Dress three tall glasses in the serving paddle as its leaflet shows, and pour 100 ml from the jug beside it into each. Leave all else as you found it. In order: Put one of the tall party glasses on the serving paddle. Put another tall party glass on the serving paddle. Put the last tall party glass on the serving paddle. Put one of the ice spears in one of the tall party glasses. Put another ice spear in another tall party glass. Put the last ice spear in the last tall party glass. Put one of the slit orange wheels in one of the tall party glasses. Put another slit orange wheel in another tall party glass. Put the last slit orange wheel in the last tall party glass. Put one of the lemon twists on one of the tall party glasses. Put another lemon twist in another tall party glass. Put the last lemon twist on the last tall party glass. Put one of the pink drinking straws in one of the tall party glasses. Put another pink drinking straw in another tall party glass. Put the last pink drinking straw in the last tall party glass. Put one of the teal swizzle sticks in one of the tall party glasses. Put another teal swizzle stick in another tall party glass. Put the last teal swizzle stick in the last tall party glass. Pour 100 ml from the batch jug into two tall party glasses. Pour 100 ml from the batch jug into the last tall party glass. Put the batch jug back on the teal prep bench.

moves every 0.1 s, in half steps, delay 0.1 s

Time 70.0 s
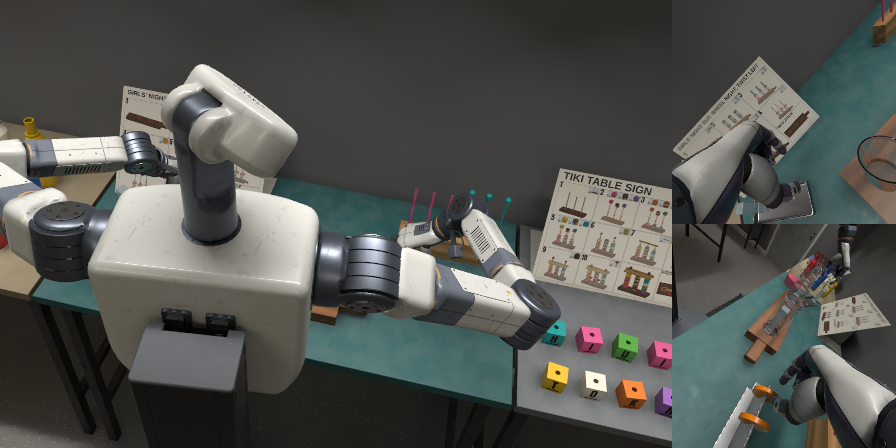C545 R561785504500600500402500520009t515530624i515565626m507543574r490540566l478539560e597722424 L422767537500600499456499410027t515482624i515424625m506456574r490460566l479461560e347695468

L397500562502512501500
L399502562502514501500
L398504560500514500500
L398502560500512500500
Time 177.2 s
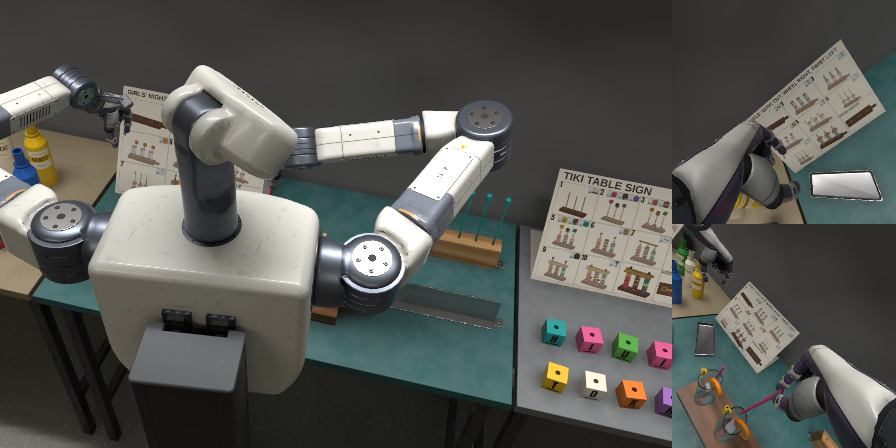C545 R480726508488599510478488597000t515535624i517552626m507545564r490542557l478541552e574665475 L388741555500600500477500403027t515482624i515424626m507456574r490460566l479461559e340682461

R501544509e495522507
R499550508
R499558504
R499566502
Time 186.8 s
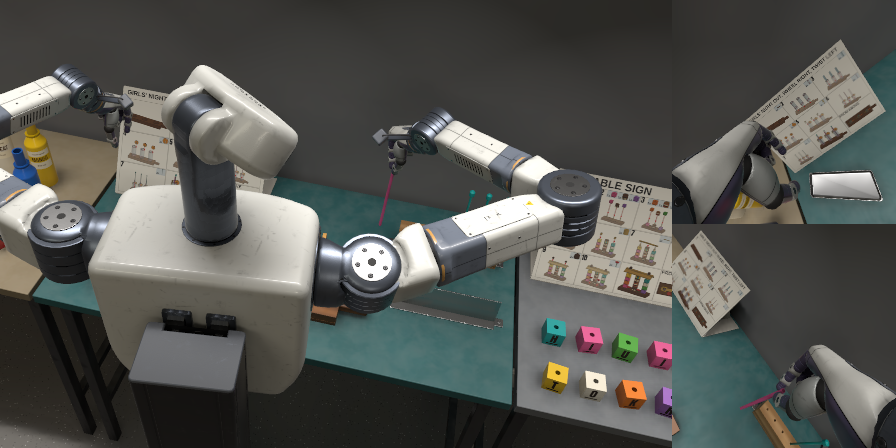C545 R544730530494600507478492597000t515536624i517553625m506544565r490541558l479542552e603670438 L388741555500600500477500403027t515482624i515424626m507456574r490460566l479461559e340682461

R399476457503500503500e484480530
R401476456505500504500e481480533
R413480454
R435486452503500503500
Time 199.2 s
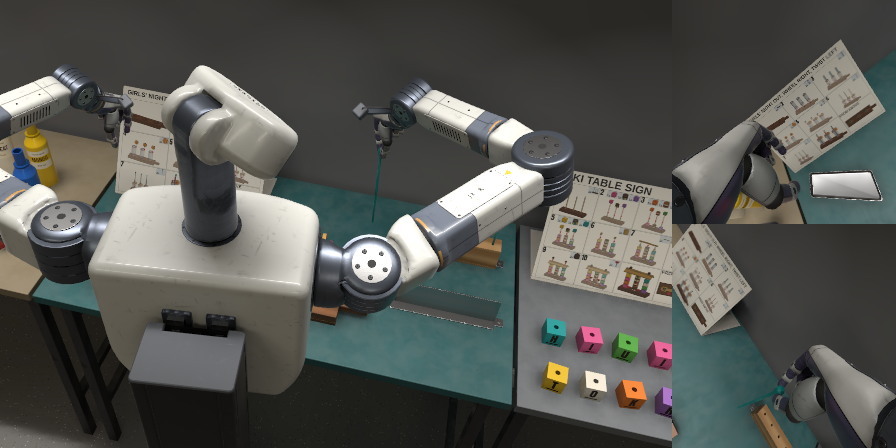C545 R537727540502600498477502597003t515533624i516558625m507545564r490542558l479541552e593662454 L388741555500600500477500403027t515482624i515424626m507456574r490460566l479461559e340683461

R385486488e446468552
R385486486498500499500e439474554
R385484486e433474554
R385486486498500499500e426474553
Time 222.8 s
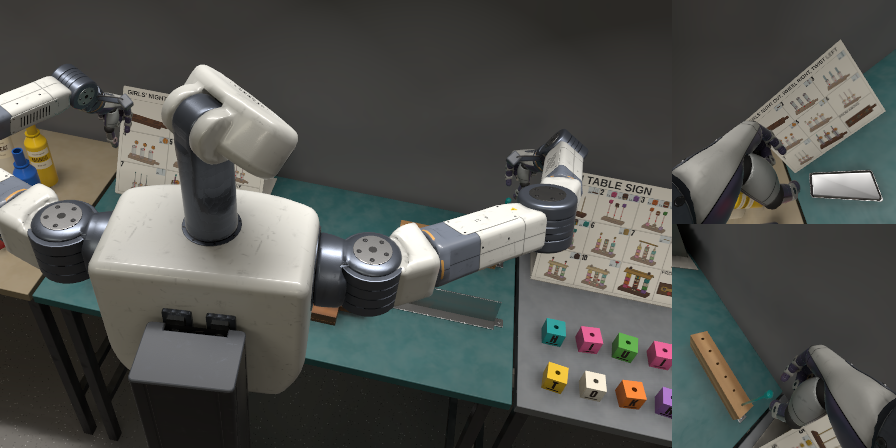C545 R622751542500600500478500598017t515524624i515570625m506543574r490541566l479539560e600684446 L388741555500600500477500403027t515482624i515424626m507456574r490460566l479461559e340683461

R501536503
R500536504
R499534502
R499528502
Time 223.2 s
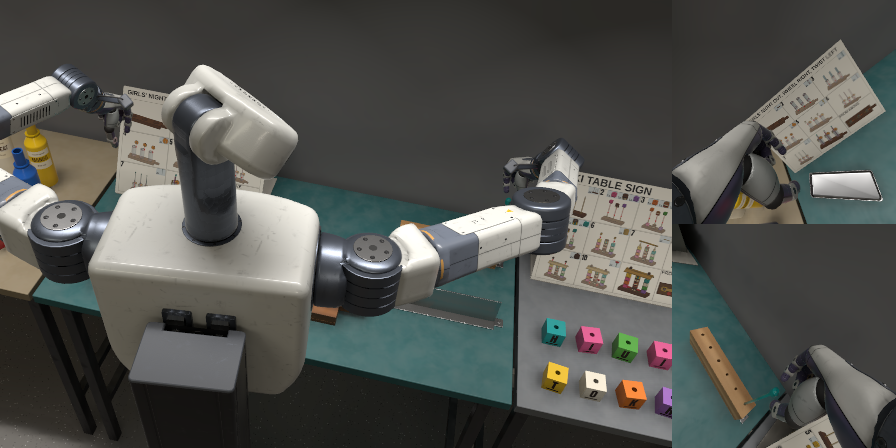C545 R623758542500600500478500598017t515524624i515570625m506543574r490541566l479539560e599687448 L388741555500600500477500403027t515482624i515424626m507456574r490460566l479461559e340683461

R500514500
hold
hold
R500500500
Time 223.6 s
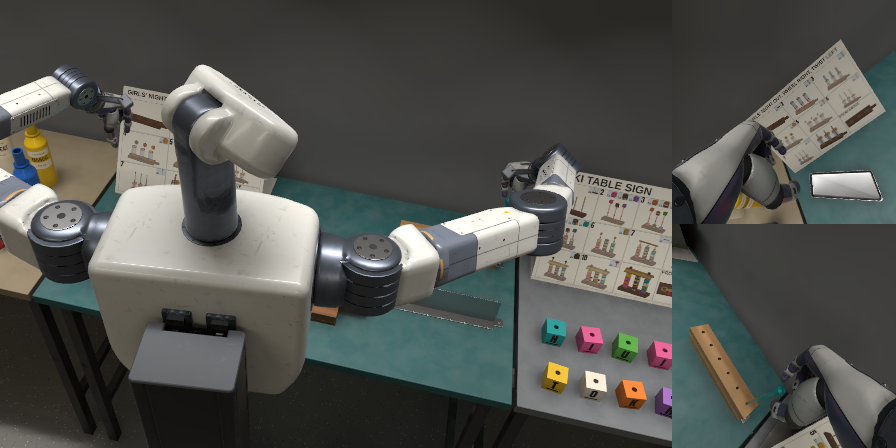C545 R623761542500600500478500598017t515524624i515570625m506543574r490541566l479539560e598689449 L388741555500600500477500403027t515482624i515424626m507456574r490460566l479461559e340683461

hold
Rt500505500i500495500
hold
Ri500495500
Rt500504500i500495500
Rt500504500i500495500
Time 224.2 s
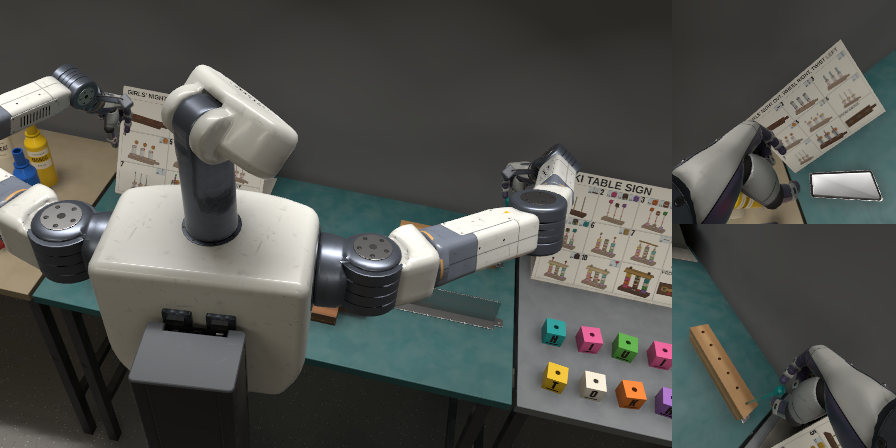C545 R623761542500600500478500598011t515529624i515565625m506543574r490541566l479539560e598689449 L388741555500600500477500403027t515482624i515424626m507456574r490460566l479461559e340683461

Ri500495500
Rt500504500i501495500
Rt500504500i501495500
Rt499502500
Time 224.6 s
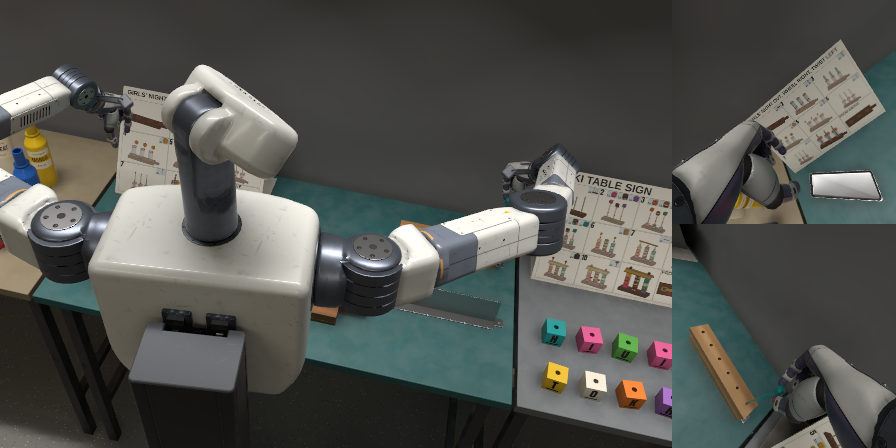C545 R623761542500600500478500598004t515532624i515560626m506543574r490541566l479539560e598689449 L388741555500600500477500403027t515482624i515424626m507456574r490460566l479461559e340683461

Rt500503498i500495498r500500499l500500499
Rt501507498i501493497m500500497r500500497l500500497
Rl501500497
R500488500t501509498i501493498m500500497r500500497
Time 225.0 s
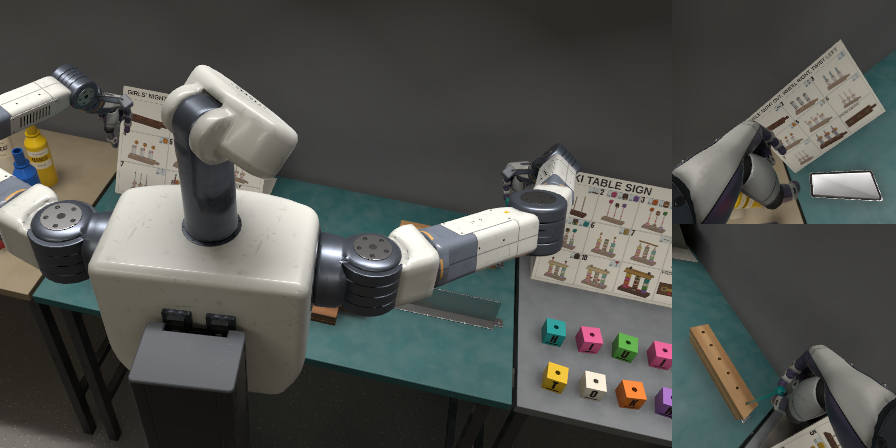C545 R623761542500600500478500598003t515533624i516558625m506543573r490541565l478539558e598689449 L388741555500600500477500403027t515482624i515424626m507456574r490460566l479461559e340683461

R500466500m500500497r500500497l501501498
R500438500t500508498m500500497l500500498
R501418498m500500497r500500497l500500498e512458485
R496408499m500500497r500500497l500500498e510454485
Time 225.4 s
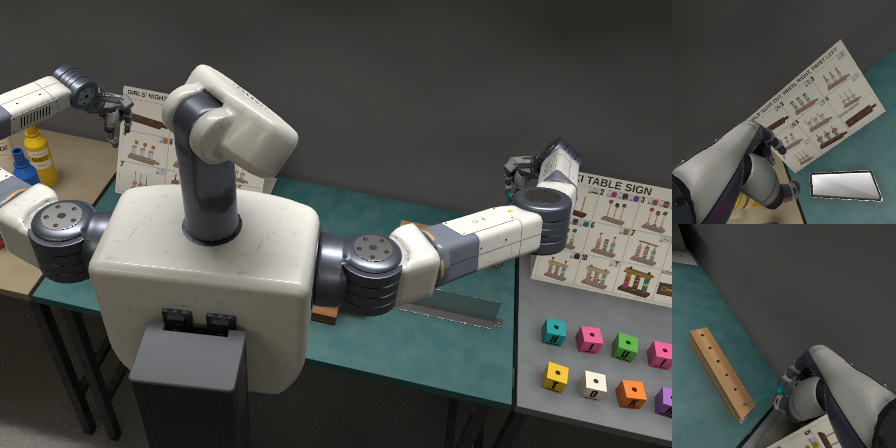C545 R623755542500600500478500598002t515534624i516558626m506544569r490541561l479540555e599686447 L388741555500600500477500403027t515482624i515424626m507456574r490460566l479461559e340683461

R493404497e510456485
R468420494t501507498m500500497r499501498l500501498
R433444485501498503500
R405464479
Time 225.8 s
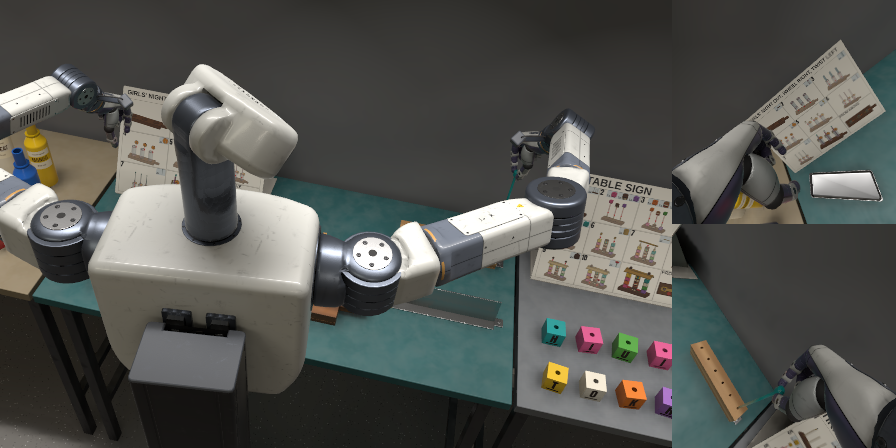C545 R620737542500600500478500598002t515534624i516558626m506544566r490541558l479540553e602677443 L388741555500600500477500403027t515482624i515424626m507456574r490460566l479461559e340683461

R391474476500500504500
R389478477e511484459
R389480477500500504500e508482469
R387480476500500504500e505486474
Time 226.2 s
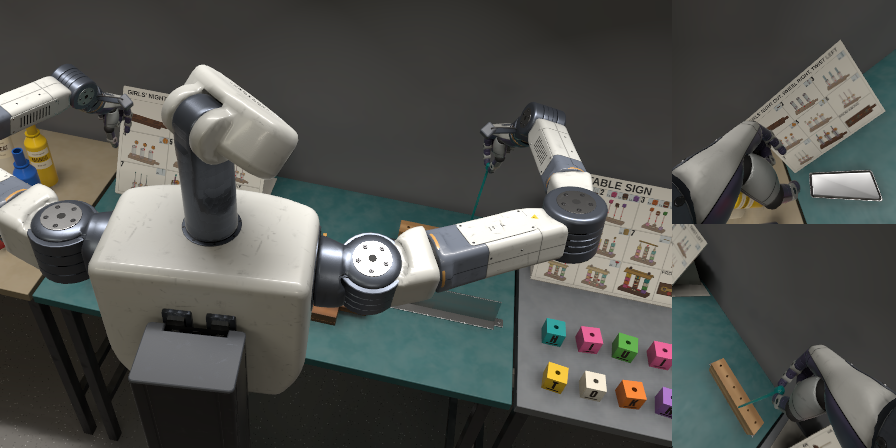C545 R600730537498600501478499597002t515534624i516558626m506544565r490541558l478541552e605674433 L388741555500600500477500403027t515482624i515424626m507456574r490460566l479461559e340683461

R387480476
R390482475499500504500
R389480477500500504500
R389480477500500504500
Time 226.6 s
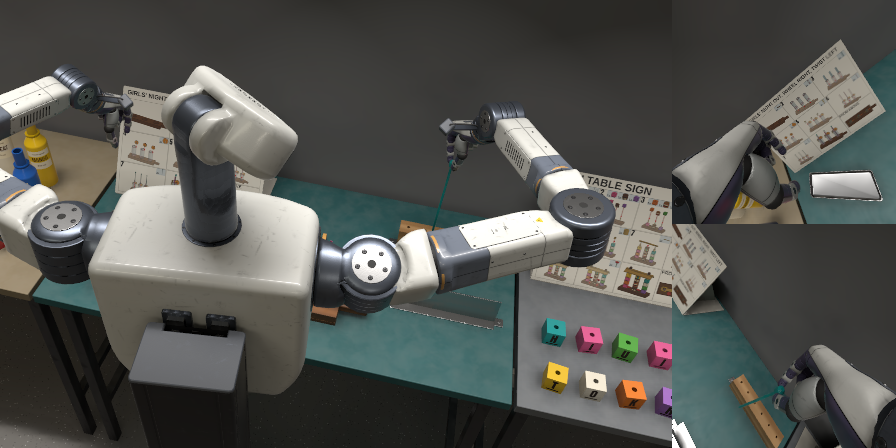C545 R577726532496600501478498597002t515534624i516558626m506544565r490541558l478541552e606672429 L388741555500600500477500403027t515482624i515424626m507456574r490460566l479461559e340683461

R391480478500500504500
R389480477500500504500e493480519
R387480476e487472529
R389480477500500504500e485474533
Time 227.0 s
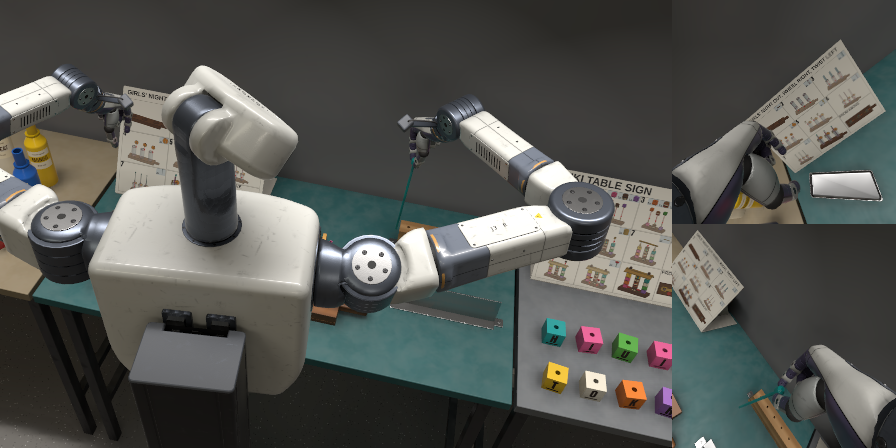C545 R555722528494600502478496598002t515534624i516558626m506544565r490541558l478541552e605670432 L388741555500600500477500403027t515482624i515424626m507456574r490460566l479461559e340683461

R389482477e480474542
R389482477500500504500e476472546
R390480475e469468553
R402482471500498504500e470472546
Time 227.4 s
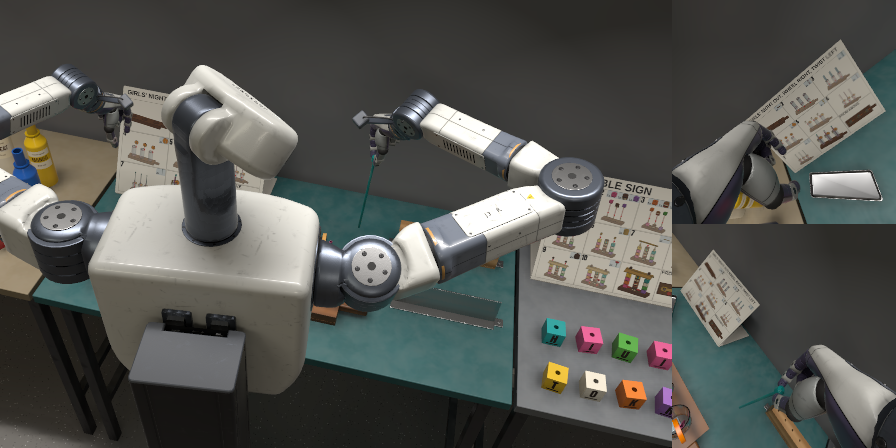C545 R532719523492600503478496598002t515534624i516558626m506544565r490541558l478541552e601664440 L388741555500600500477500403027t515482624i515424626m507456574r490460566l479461559e340683461

R420488463
R444494455
R467500447
R483504444
